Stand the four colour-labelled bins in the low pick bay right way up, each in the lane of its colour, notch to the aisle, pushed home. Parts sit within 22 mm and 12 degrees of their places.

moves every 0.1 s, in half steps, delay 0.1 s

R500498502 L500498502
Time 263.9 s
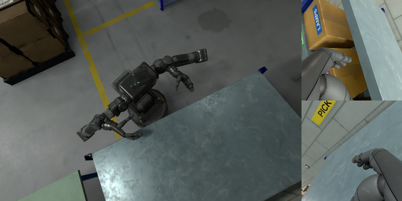C570 R460715289592510539539502408096t515488623i521606624m504606625r487607622l472604602e356770287 L533743352505514401407466490096t515512623i521394624m504394625r487393622l472396602e569759426

R499490504 L499492504
R495476509e491476509 L497476506498500498500e496484501
R493456511498500498500e484454516 L495456507e491470505
R493442509e479438523 L495444507e487458512
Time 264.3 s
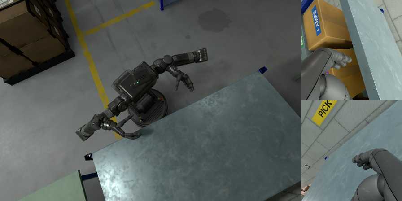C570 R459710290592509539539502408096t515488623i521606624m504606625r487607622l472604602e354765289 L533737353505513401406467491096t515512623i521394624m504394625r487393622l472396602e568756427

R499446504e479432525 L497446506e489460509
R502450500e481434523 L502450502e491464509
R504454499e484438520 L504454499e491464511
R506462497e486444516 L504462498e491470511
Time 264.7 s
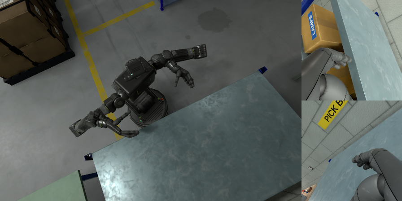C570 R458699290592509539539501408096t515488623i521606624m504606625r487607622l472604602e350751294 L532726353505513401406467491096t515512623i521394624m504394625r487393622l472396602e566747429

R508466497e488448514 L506468497e493472511
R507476495500500502500e491460507 L506478497500500502500e495480511
Re496480502 L506494499502500502500
R504500498 L504502499
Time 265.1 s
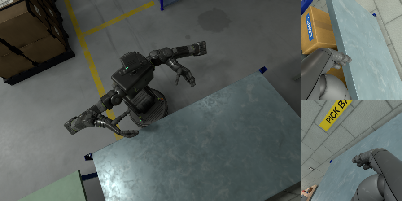C570 R459695289591510539539502408096t515488623i521606624m504606625r487607622l472604602e348743295 L533722353505514401407466490096t515512623i521394624m504394625r487393622l472396602e565743431

hold
hold
hold
B499501500
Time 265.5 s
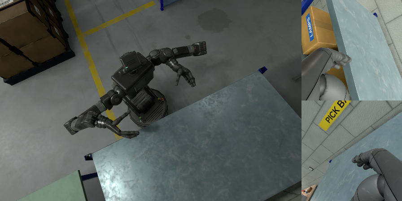C570 R459695289591510539539502408096t515488623i521606624m504606625r487607622l472604602e348743295 L533723352505514401406466490096t515512623i521394624m504394625r487393622l472396602e565743431

B495506499
R502498504 B487514498
R503496510500500500500 B478523498
B471530497
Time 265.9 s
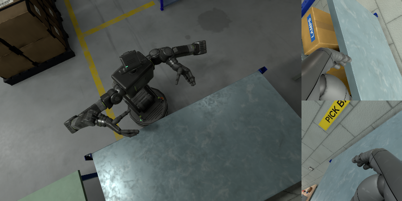C570 R459695297592510539539503408096t515488623i521606624m504606625r487607622l472604602e348743304 L533723361505514401406466491096t515512623i521394624m504394625r487393622l472396602e565744438

B465537496
B461542496
B457545496
B456546495
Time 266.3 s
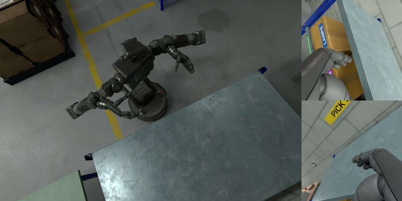C570 R458695324592510538538502407096t515488623i521606624m504606625r487607622l472604602e347743329 L533723386503514401406466492096t515512623i521394624m504394625r487393622l472396602e566743461

B456547495
B458546495
B460543495
B465537496
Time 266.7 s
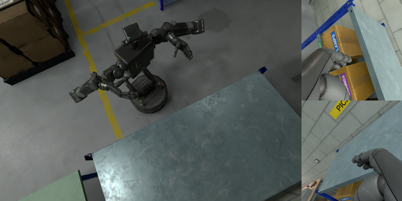C570 R457694351593510536536502407096t515488623i521606624m504606625r487607622l472604602e346743357 L533722412502514401406466494096t515512623i521394624m504394625r487393622l472396602e567743486

B470532497
B478523498
B485515498
B493507499
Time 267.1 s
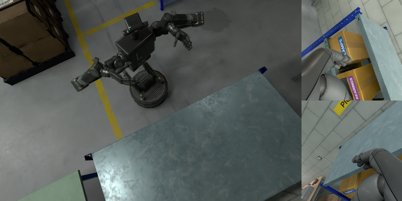C570 R457694363593510536536502407096t515488623i521606624m504606625r487607622l472604602e346743373 L533722424501514401406466494096t515512623i521394624m504394625r487393622l472396602e568743500

hold
hold
hold
hold
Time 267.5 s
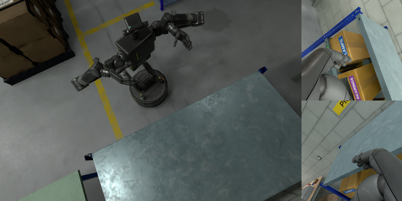C570 R457695362593510536536503407096t515488623i521606624m504606625r487607622l472604602e346743373 L533722423501514401406466494096t515512623i521394624m504394625r487393622l472396602e568743500

hold
hold
hold
hold
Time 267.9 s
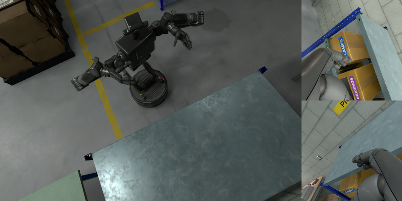C570 R457695363593510536536502407096t515488623i521606624m504606625r487607622l472604602e346743374 L533722423501514401406466494096t515512623i521394624m504394625r487393622l472396602e568743500

R504502498502496498500t500504501i500496501m500496500r500496500l500497502 L514508496504502503500t500496501i500504501m500504500r500505500l500503502e499500522
R505508495503490494500t500510501i500490501m500490500r500490500l500493504 L527520491511506509500m500505500e504510546
R511516491508482487500t500511501i500488501m500488500r500488500l500491504 L555542485520514518500i500505501m500505500r500505500l500503502
R514522486514476482500t500511500i500490500m500488500r500489500l501491504 L580564482528522527500t500496501m500501500r500503500l500503501e506574564
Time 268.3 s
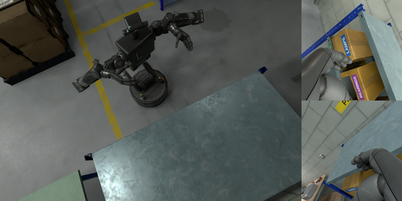C570 R458696362591504542542503409085t515497624i521596626m504598625r488598622l472598606e348749370 L538727421495522402408460496095t515508624i521399625m504398625r488398622l472399604e569747508

R517530478517472476500t500511501i500496501m500498500r500494500l501496502 L603584483527530535500t500489502i500505501m500501500
R519536471520472469500t500501500i500499500m500499500r500499500l500497501 L612596490521534538500t500497501i500501500
R518540469522474465500t500506500i500498500m500498500r500499500 L611600500509532535500t500493501i500503501m500503500
R518544465525478462500t501517499i500491500m500493500r500499500 L604604507498530534500t500504499i500498499m500502500
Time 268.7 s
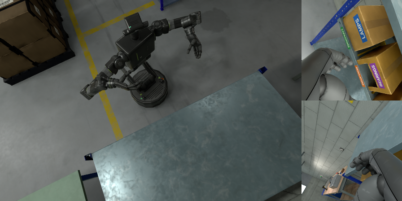C570 R461703357579479558560504420073t515504625i521591626m504593625r488592622l473590609e356770362 L559747419466531411422438508086t515502626i521402626m504400625r488400622l472401605e567764526

R519550461530482464500t500499500i500499500m500497500 L590608507488528532500t500499500i500501500m500501500
R523558459534488467500 L575610505478524531500t500505499i500498499
R531568456539494471500 L556614499470516530500
R535578457543498474500m500501500 L540616495462506531500
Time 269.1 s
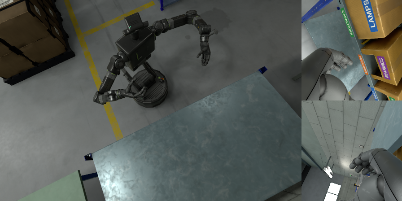C570 R466716346563444554569508428071t515504625i521590626m504590625r488591622l473589609e368794362 L575772420446503416444424534089t515505625i521401625m504401625r488400622l472401605e560773539

R537586461544502480500 L519610492456496532500
R540592463545506486500 L509602491454486534500
R536594467543508492500 L503586492454474536500
R533592474542508497500 L504570498456464538500
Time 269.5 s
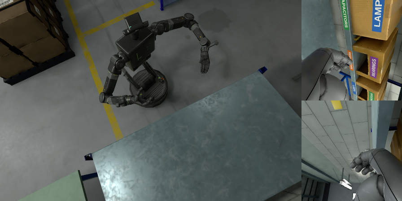C570 R474732339559426533568523430072t515503625i521590626m504590625r488591622l473589609e370806368 L578789418457467416456427552090t515505625i521401625m504401625r488400622l472401604e554789542

R526588481536510499500 L507552505462456537500
R520588483531510502500e467464498 L513538510466452537500
R516594484533512504500e480476499 L520524516472448536500
R514604482537514503500e488490502 L525518519476446535500
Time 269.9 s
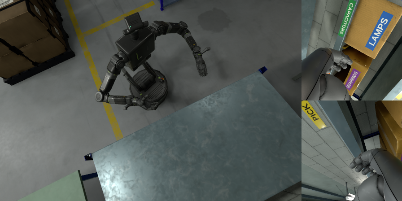C570 R479751334561421509563540433072t515503625i521590626m504590625r488591622l473589609e364800369 L583797420498440420456429555090t515505625i521401625m504401625r488400622l472401604e540810542

R508608483535518504500e493502507 L525510523482448535500
R500610486533520504500e498520516 L523510523488452534500
R490608487531520502500e501534526 L519508526494456533500e495510493
R484608486530522500500e503546536 L515508526498456533500
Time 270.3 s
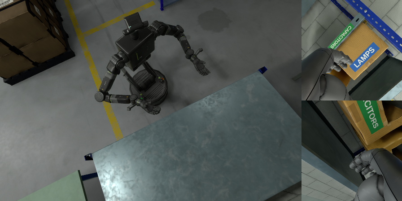C570 R479775330562424481552558437072t515503625i521590626m504590625r488591622l473589609e363804372 L589799426540437433456423546090t515505625i521401625m504401625r488400622l472401604e535816541

R478604483526526497500 L507510527504458534500
R473606481524530495500 L498512531511460537500
R472604483519534490500 L486516534517464536500
R472602485516538486500 L478516535521468536500
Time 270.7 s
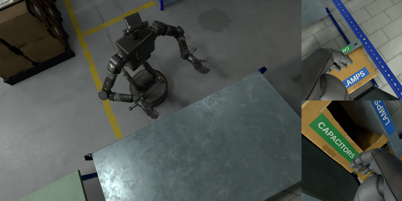C570 R472800324549426454541567437072t515503625i521590626m504590625r488591622l473589609e366817384 L589804433574459446469409526090t515505625i521401625m504401625r488400622l472401604e537816537

R481596490512538484500 L472516534522474531500
R490584497508534485500 L468514530522480527500
R496560502505524489500 L475510523517486520500
R501536504503514494500 L484504514512492513500
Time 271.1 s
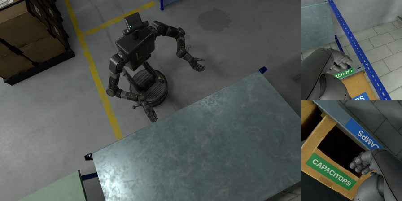C570 R469815323532425442533567433072t515503625i521590626m504590625r488591622l473589609e377831397 L584807439585479452483402511090t515505625i521401625m504401625r488400622l472401604e539817533

R502516502 L493502507
R500504500502502498500
hold
L500498500
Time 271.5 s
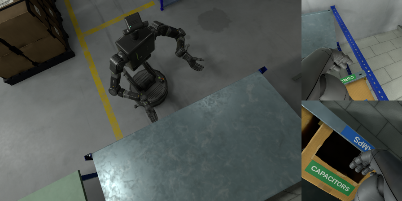C570 R469817324529426440533567433072t515503625i521590626m504590625r488591622l473589609e379832398 L584808440586483453485402508090t515505625i521401625m504401625r488400622l472401605e539817532

R500498500
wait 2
R500498500 L500496498
hold
L500498500
hold
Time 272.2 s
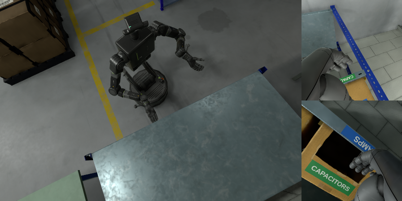C570 R469817324529426440533567433072t515503625i521590626m504590625r488591622l473589609e379832398 L583807440586482453485402508090t515505625i521401625m504401625r488400622l472401604e539817532

hold
R506498485t500503500i500497500m500495500r500495500l500497500
R514498466l500497500
R523500441500498500500t500503500m500495500r500495500l499499500
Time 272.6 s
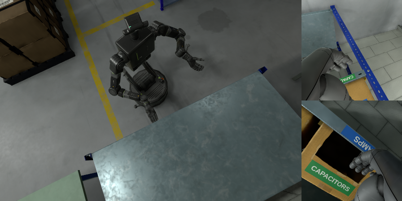C570 R470817322529426440533567433069t515504625i521589626m504588625r488589622l473585610e381832396 L583807440586482453485402508090t515505625i521401625m504401625r488400622l472401604e539817532

R530500422500496502500t500503500i500497500m500495500r500495500l499502499
R532494417t500503500i500497500m500495500r500495500l499503498
R531486426500498500500t500503500m500495500r500495500l499504498
R525478442496498497500t500504500i500497500m500495500r500495500l499508498 L500498500
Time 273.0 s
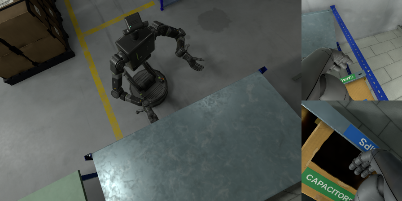C570 R477816305530425441534566433060t515508625i521585626m504581625r488582622l473582611e390831387 L584808440586483453485402508090t515505625i521401625m504401625r488400622l472401604e539817532

R521470457494498497500i500497500m500495500r500495500
R516466468487500494500t500504500i500496500m500495500r500495500
R513464472481500490500t500504500i500496500m500495500r500495500
R509468479476500487500t500504500i500496500m500495500r500495500
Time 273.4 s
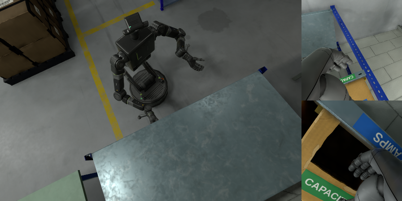C570 R481810298527420447536560429052t515512625i521581626m504576625r488577622l472590609e397828381 L584807440586483453485402508090t515505625i521401625m504401625r488400622l472401604e539817532

R508468483472500485500t500504500i500495500m500495500r500495500
R506470487468500484500t500504500i500495500m500495500r500495500
R505470489468500484500t500505500i500494500m500495500r500495500
R503470494468500484500t500505500i500494500m500495500r500495500
